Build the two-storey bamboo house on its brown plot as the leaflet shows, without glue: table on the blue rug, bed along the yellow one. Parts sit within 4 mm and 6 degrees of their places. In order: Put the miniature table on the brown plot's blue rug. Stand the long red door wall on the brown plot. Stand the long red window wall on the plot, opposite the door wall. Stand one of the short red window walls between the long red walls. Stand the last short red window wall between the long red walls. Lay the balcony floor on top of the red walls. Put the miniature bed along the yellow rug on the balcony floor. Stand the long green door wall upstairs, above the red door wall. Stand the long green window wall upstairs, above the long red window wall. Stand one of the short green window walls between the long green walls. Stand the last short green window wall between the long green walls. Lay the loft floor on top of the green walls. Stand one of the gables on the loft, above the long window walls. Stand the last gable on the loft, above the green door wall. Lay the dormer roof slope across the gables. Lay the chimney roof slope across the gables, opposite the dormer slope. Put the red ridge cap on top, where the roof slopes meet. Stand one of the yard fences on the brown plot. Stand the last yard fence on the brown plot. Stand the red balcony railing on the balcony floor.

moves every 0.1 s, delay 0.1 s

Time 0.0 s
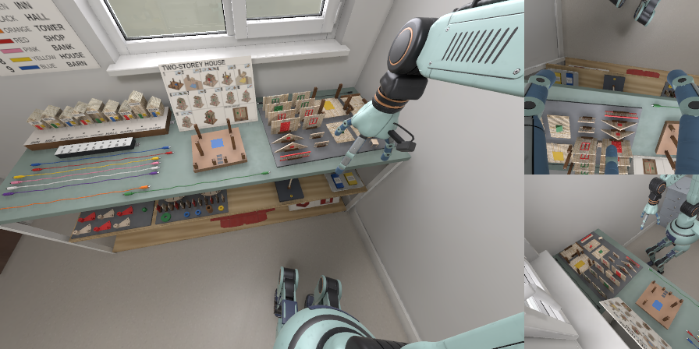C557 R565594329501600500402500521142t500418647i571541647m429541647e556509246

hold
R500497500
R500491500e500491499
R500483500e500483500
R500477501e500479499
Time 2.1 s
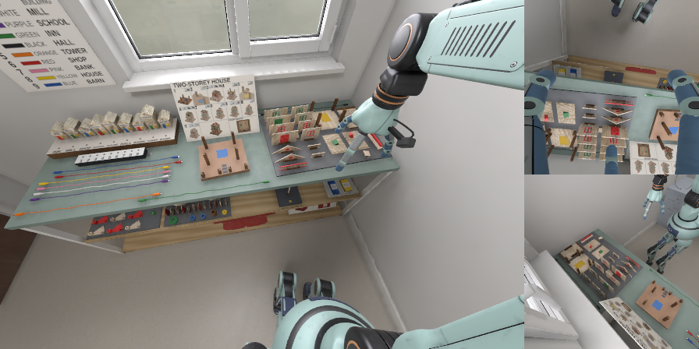C557 R566592332501600501402501521142t500418647i571541647m429541647e557509249

B550497539
B557497545
B557497546
B553497543
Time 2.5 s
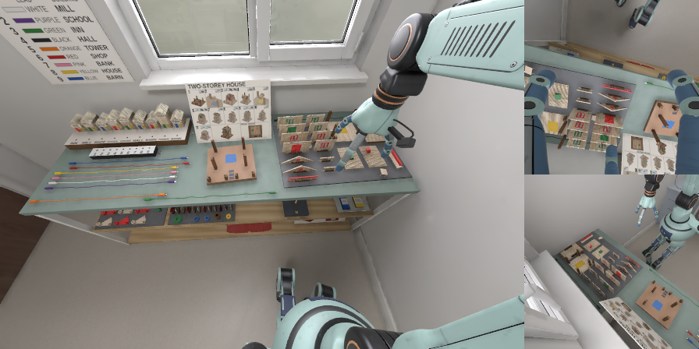C557 R566593331501600500402501521142t500418647i571541647m429541647e556509247

R500500499 B544497535
B531497526
B516499514
hold
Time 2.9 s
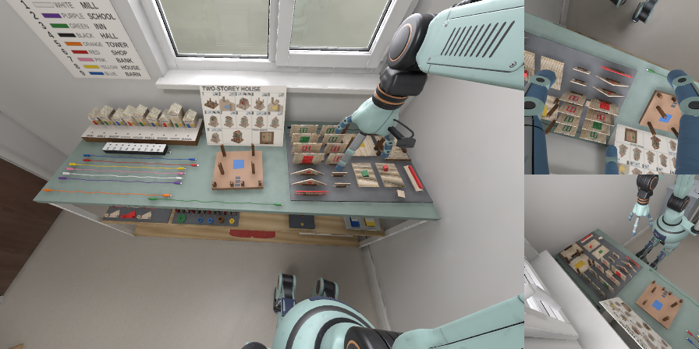C557 R566594331500600500402500521142t500418647i571541647m429541647e556509247

hold
B500500500
B503499502
B505499504
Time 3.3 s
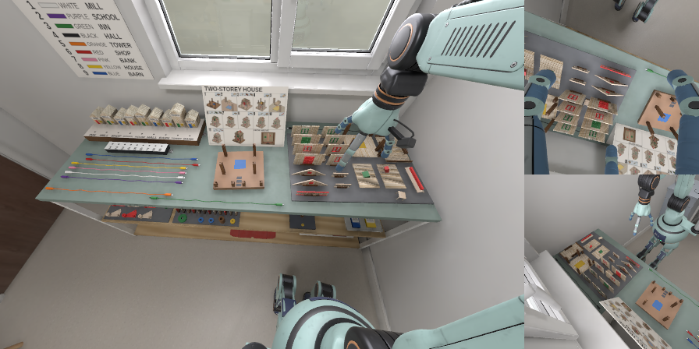C557 R566593331501600500402500521142t500418647i571541647m429541647e556509248

B506499504
B506499504
B506499505
B507500506
